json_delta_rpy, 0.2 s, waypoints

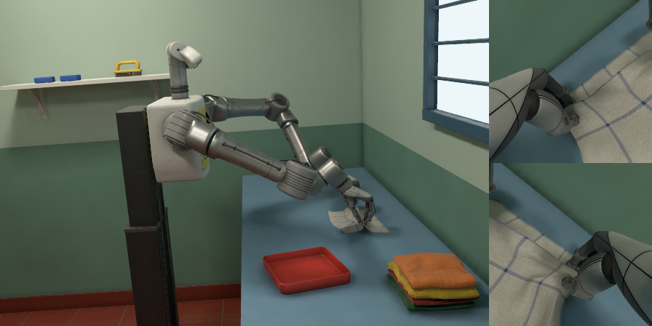R 695 6 842, 1 0 -100, 100 4 1, 0, tips 18 45 132, 24 60 134, 6 62 135, -11 58 132. L 693 207 842, 2 0 -100, -100 1 -2, 0, tips 18 -45 133, 25 -60 135, 6 -61 134, -11 -57 131. Base. Camera 312 -1725 1482, -2 98 -22, 100 1 -7

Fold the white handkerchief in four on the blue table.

{"right": {"position": {"x": -0.6, "y": -2.3, "z": 17.0}, "rotation": {"roll": 0.0, "pitch": -0.4, "yaw": 0.5}, "thumb": {"thumb_x": 0.0, "thumb_y": 4.9, "thumb_z": -2.0}, "index": {"index_x": -1.1, "index_y": -4.1, "index_z": -1.1}, "middle": {"middle_x": 0.0, "middle_y": -1.1, "middle_z": -0.4}, "ring": {"ring_x": 0.0, "ring_y": -0.2, "ring_z": 0.0}}, "left": {"position": {"x": 0.1, "y": 1.7, "z": 16.8}, "rotation": {"roll": 0.0, "pitch": -0.4, "yaw": -0.2}, "thumb": {"thumb_x": 0.0, "thumb_y": -6.2, "thumb_z": -1.9}, "index": {"index_x": -0.7, "index_y": 4.0, "index_z": -1.3}, "middle": {"middle_x": 0.0, "middle_y": 2.8, "middle_z": -0.9}, "ring": {"ring_x": 0.0, "ring_y": 0.4, "ring_z": 0.0}}, "base": {"forward": -0.1, "left": -0.1, "turn_left": 0.0}}
